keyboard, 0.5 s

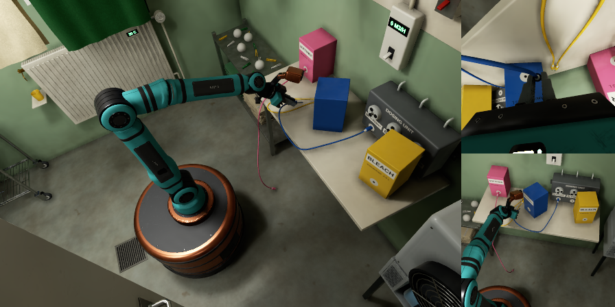R 94 997 959, 72 69 7, -10 0 100, 14. Base. Camera 1888, -15 80 57, 98 19 0

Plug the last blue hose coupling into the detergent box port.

> a1 r6 s9 k1 e20 l4 x14
